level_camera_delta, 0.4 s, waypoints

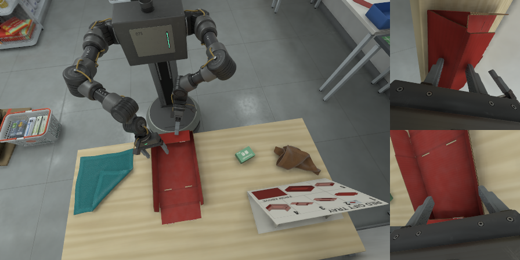R -206 862 312, 29 91 -28, -96 27 -12, 92. L -122 918 457, -13 56 -82, 9 -81 -58, 46. Base. Camera 995, -2 89 45, 100 2 0

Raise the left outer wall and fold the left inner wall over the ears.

R470500540513500481500 L500504500502500500498 B500500500
